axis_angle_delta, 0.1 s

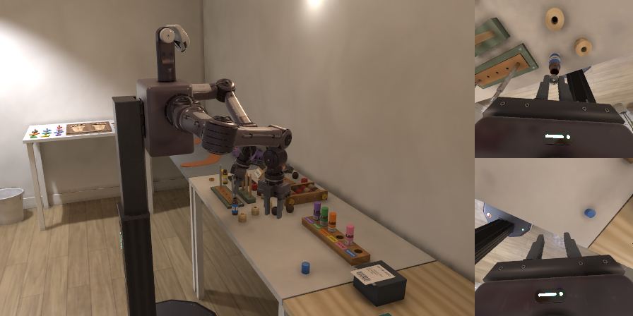R 334 -390 190, 0 0 -100, 52 -85 0, 40. L 349 26 120, -21 12 -97, -48 -88 0, 17. Base. Camera -255 -1576 809, 34 89 -30, 93 -36 0

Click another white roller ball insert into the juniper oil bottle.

right position: 0.0 0.0 0.0
left position: -0.1 0.0 -0.4; gripper: 0.1
base: 0.0 0.0 0.0
